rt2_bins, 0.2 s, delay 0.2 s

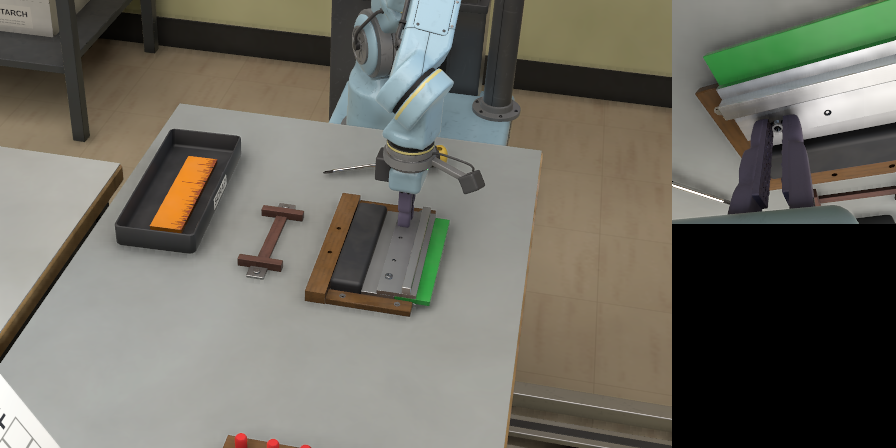R 530 102 32, 1 0 -100, 100 -5 1, 9. Camera 1795 258 903, -80 -16 -57, -21 98 3

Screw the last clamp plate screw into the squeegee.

0 127 127 128 128 128 40 225
